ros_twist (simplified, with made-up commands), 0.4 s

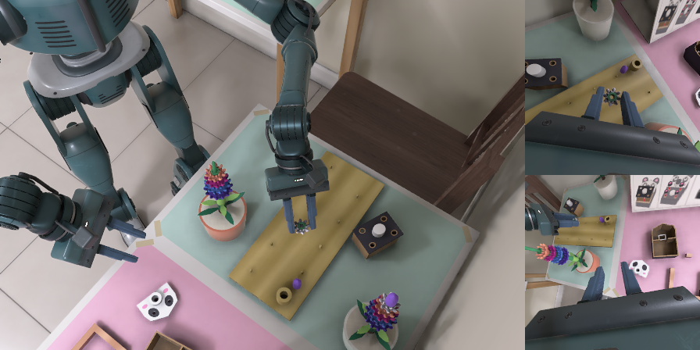R 549 -142 225, 34 51 -79, 63 -75 -21, 30. L 636 148 103, 54 -23 -81, -39 -92 0, 30. Camera 942 -131 1041, -41 26 -88, 56 83 -2

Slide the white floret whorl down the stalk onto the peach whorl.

right_twist: {linear: {x: 0.000, y: 0.000, z: 0.000}, angular: {x: 0.00, y: 0.00, z: 0.00}}
right_gripper: {position: 0.030}
left_twist: {linear: {x: -0.098, y: -0.047, z: 0.194}, angular: {x: 0.02, y: 0.00, z: -0.35}}
left_gripper: {position: 0.028}
